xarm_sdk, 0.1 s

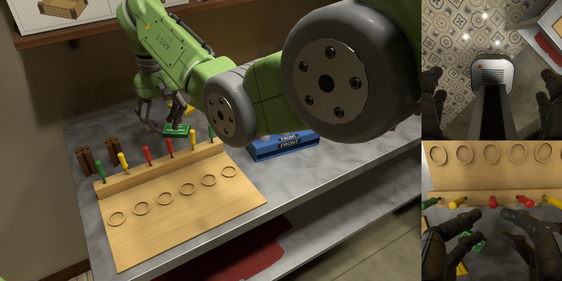R 530 -477 138, 0 0 -100, 64 77 0, 24, tips 18 -20 147, 18 19 146, -18 20 146, -18 -20 147. L 388 14 218, 0 0 -100, 0 -100 0, 126, tips 18 74 147, 18 -74 147, -18 -74 147, -18 74 147. Base. Camera 178 0 554, 34 -70 -63, -92 -39 -6
right.set_servo_cartesian([529.5, -477.2, 138.1, -180.0, 0.0, 140.3])
right.set_gripper_position(159)
right.move_thumb(18.3, -20.2, 146.5)
right.move_index(18.4, 19.4, 146.2)
right.move_middle(-18.4, 19.7, 146.2)
right.move_ring(-18.4, -20.1, 146.6)
left.set_servo_cartesian([388.3, 14.3, 218.4, -179.9, 0.1, 0.0])
left.set_gripper_position(850)
left.move_thumb(18.4, 74.0, 146.6)
left.move_index(18.4, -74.1, 146.5)
left.move_middle(-18.4, -74.1, 146.5)
left.move_ring(-18.4, 74.1, 146.5)
base.move(0.0, 0.0, 0.0)

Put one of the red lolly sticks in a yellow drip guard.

right.set_servo_cartesian([528.9, -475.7, 127.9, -180.1, 0.1, 140.3])
right.set_gripper_position(162)
right.move_thumb(18.3, -20.4, 146.6)
right.move_index(18.4, 19.7, 146.3)
right.move_middle(-18.4, 20.1, 146.3)
right.move_ring(-18.4, -20.4, 146.1)
left.set_servo_cartesian([388.5, 14.4, 218.2, -179.9, 0.1, 0.0])
base.move(0.1, 0.0, 0.0)
